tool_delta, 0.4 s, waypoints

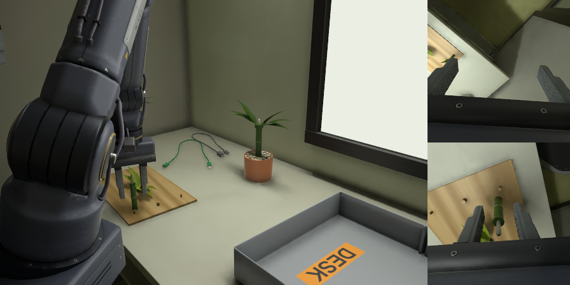R -198 381 744, -1 100 0, -93 -1 -36, 40. L -536 80 822, 0 100 0, -97 0 23, 110. Base. Camera 1110, -1 34 94, 100 2 0

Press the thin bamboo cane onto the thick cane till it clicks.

R500500501500500500460 L500500500 B500500500
